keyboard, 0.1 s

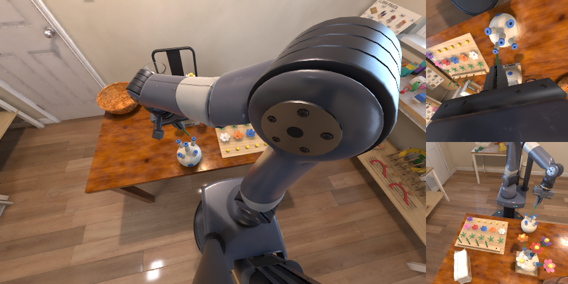R -126 446 332, 14 96 23, -97 18 -15, 5. Base. Head -8 60. Camera 745, 0 86 50, 100 0 0

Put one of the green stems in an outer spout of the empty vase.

> a13 s19 i1 l1 x5
